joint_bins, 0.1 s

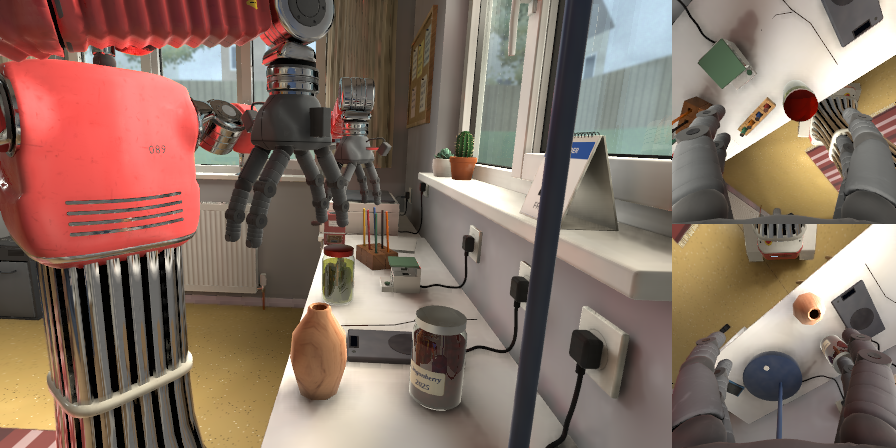R joints 106 11 -85 80 98 -98 -20, 540 14 267, 0 0 -100, 0 100 0, 126, tips 18 -74 147, 18 74 147, -18 74 147, -18 -74 147. L joints 50 88 -28 132 -81 102 -46, 341 397 232, 0 0 -100, 0 -100 0, 126, tips 18 74 147, 18 -74 147, -18 -74 147, -18 74 147. Torso joints 335. Camera 877 -310 363, -62 76 -20, 77 64 2

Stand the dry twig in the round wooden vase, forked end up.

128 129 128 130 128 128 128 255 128 128 128 128 128 128 128 128 128 128 128 128 130 118 128 124 124 136 134 255 128 125 128 128 131 128 128 131 128 128 125 128 128
